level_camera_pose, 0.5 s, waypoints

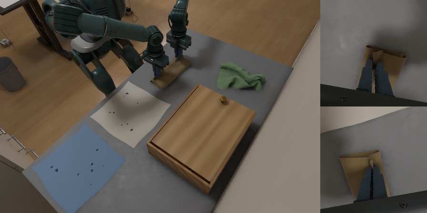R -56 699 701, -1 100 1, -76 -1 65, 2. L 48 700 822, 0 100 0, 77 0 -64, 7. Base. Camera 739, -5 80 59, 100 6 0
R486675425499600501424499565002 L512675456500600500577500436007 B500500500

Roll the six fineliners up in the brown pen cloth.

R486675425495600504424494565044 L512675456496600504577505436044
